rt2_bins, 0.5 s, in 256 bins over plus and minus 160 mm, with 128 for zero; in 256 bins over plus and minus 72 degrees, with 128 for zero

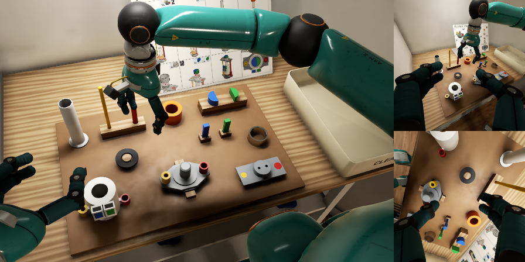R 549 -86 179, -1 6 -100, 100 3 -1, 73, tips 0 -46 145, 12 44 147, -12 44 147. L 449 154 341, 53 -77 -36, -82 -57 3, 60, tips 0 39 146, 12 -38 147, -12 -38 147. Base. Camera 145 207 770, 39 -47 -79, -72 -69 6

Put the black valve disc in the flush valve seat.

0 147 159 53 122 128 130 107 128 128 128 128 128 128 128 128 128 128 128 128 128 128 128 133 128 128 128 128 128 128 128 128 128 128 128 128
